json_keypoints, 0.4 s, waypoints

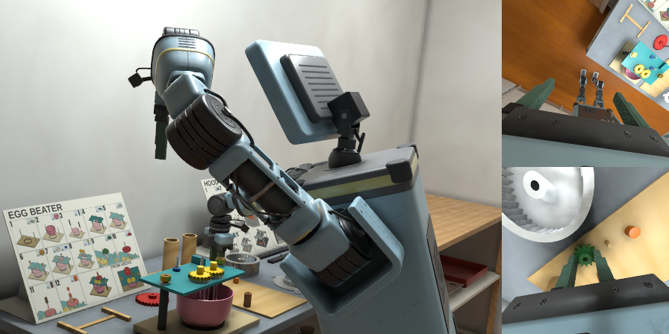R 519 -605 852, 0 0 -100, -72 69 0, 32. L 406 161 1332, 0 0 -100, 0 -100 0, 110. Base. Camera -104 1510 1544, 24 -96 -16, -96 -26 9
{"right": {"points": [518.6, -604.8, 972.1, 537.4, -622.7, 852.1, 499.9, -586.7, 852.1]}, "left": {"points": [406.3, 160.8, 1451.7, 406.5, 95.8, 1331.7, 406.4, 225.8, 1331.7]}, "base": [0.0, 0.0, 0.000]}

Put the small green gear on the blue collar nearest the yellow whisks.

{"right": {"points": [518.4, -604.9, 972.1, 525.7, -611.7, 852.1, 511.3, -597.8, 852.1]}, "left": {"points": [406.2, 160.9, 1451.9, 406.4, 95.8, 1331.9, 406.3, 225.8, 1331.8]}, "base": [0.0, 0.2, 0.000]}
